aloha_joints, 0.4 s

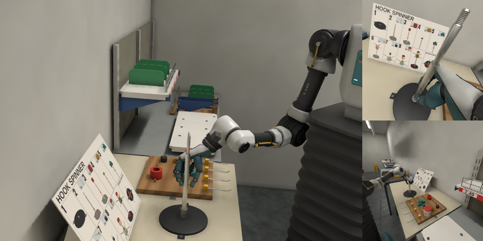R joints 4 8 97 -12 -65 63, 492 -316 126, 28 22 -94, 61 -79 0, 20, tips 15 29 124, 24 64 126, 6 64 125, -10 41 65, -22 40 58. Torso joints 449. Base. Camera 1223 509 764, -60 -72 -35, -78 62 6
[0.073, 0.135, 1.694, -0.216, -1.128, 1.098, 0.20, 0.015, 0.029, 0.124, 0.024, 0.064, 0.126, 0.006, 0.064, 0.125, -0.010, 0.041, 0.065, -0.022, 0.040, 0.058, 0.449, 0.000, 0.000, 0.000]

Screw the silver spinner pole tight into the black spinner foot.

[0.094, 0.418, 1.685, 0.569, -1.059, 0.357, 0.20, 0.015, 0.029, 0.124, 0.023, 0.064, 0.125, 0.007, 0.064, 0.125, -0.010, 0.040, 0.066, -0.021, 0.039, 0.060, 0.449, 0.000, 0.000, 0.000]
